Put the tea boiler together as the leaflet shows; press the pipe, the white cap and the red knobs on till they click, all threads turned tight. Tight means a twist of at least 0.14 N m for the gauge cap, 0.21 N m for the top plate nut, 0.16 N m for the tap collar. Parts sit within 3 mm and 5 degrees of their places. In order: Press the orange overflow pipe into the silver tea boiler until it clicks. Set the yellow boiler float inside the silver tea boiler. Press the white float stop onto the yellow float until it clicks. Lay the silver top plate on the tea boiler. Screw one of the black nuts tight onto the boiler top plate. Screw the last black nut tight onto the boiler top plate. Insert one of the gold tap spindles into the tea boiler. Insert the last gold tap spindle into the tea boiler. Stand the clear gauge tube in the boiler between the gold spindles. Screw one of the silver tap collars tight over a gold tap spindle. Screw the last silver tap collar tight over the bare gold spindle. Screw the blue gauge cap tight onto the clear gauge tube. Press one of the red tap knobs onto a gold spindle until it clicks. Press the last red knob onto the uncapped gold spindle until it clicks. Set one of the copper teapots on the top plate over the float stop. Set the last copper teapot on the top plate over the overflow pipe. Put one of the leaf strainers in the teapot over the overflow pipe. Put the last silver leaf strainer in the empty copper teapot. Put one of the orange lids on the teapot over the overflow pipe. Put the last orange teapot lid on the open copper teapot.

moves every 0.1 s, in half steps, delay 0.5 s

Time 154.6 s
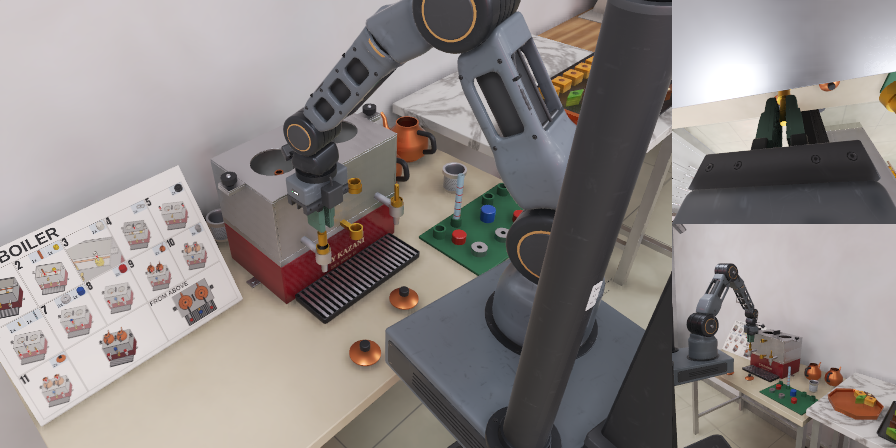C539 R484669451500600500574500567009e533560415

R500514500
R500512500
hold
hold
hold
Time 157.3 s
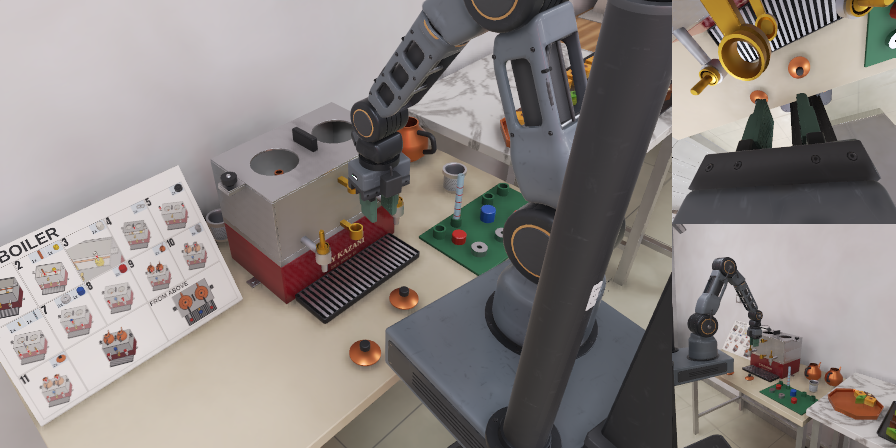C539 R513668458499600500589501546031e547554414

R569516610501532498500
R563516614501532498500
R556516610501530498500
R548516599501526498500
R535518572502518501500
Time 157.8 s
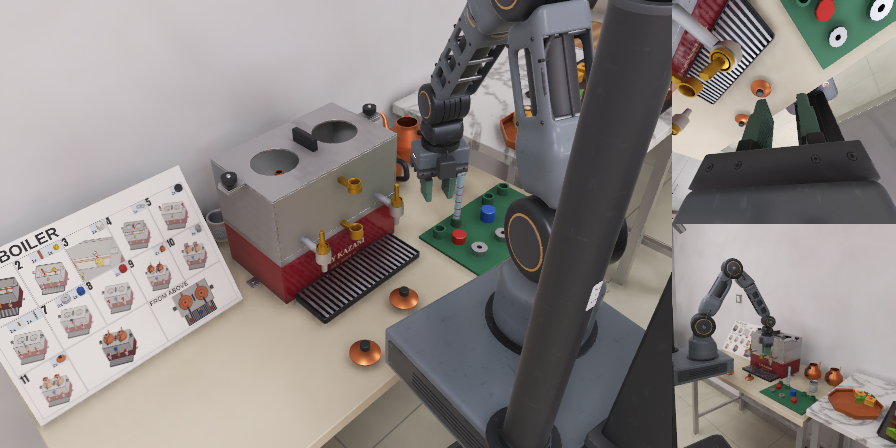C539 R541673478500600499599500516031e556556424

R518524539502510501500
R504524513
R500514504
R499506502
hold
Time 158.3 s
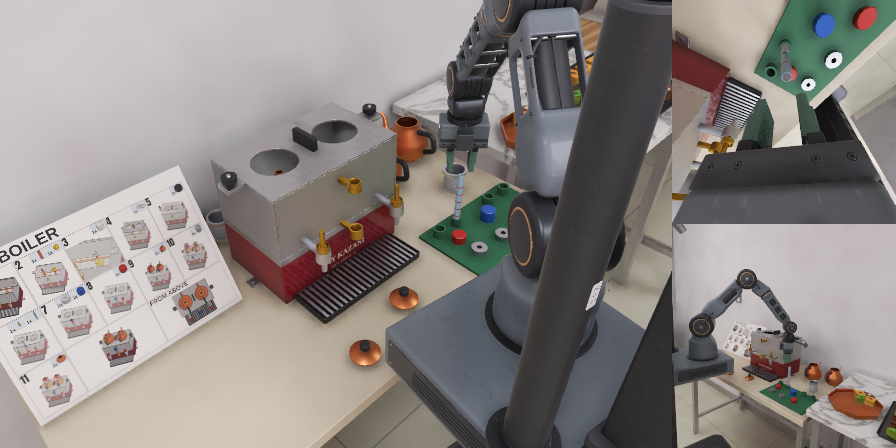C539 R556677506500600499599500489031e562568443

hold
hold
R499512502
R498526504
R498534504
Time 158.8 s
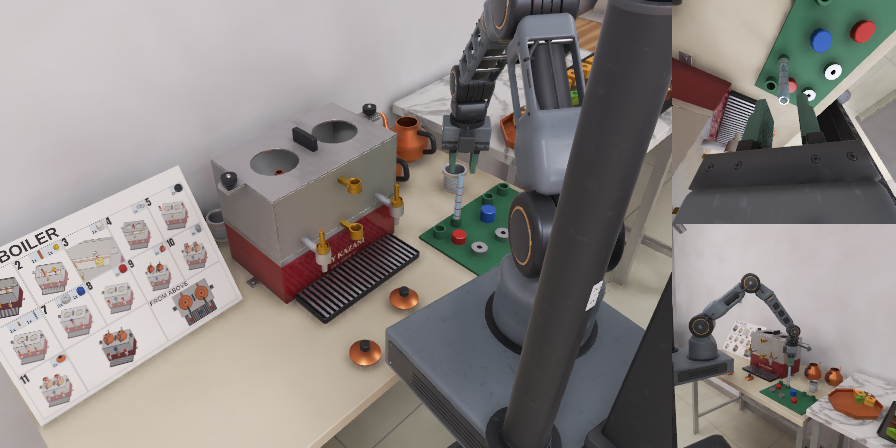C539 R558681509500600500599500486031e563572448

R500532500
R500518500
hold
hold
hold
R500500500500500500469
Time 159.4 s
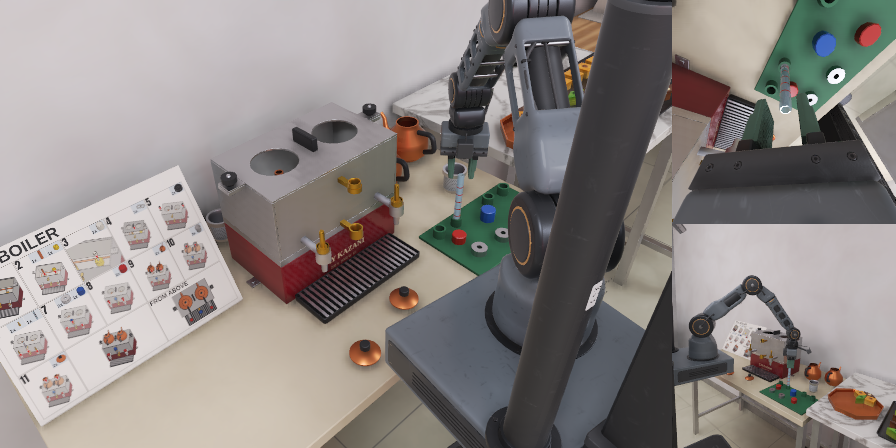C539 R557686510500600500599500486031e562575450

hold
hold
hold
hold
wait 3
R500498500
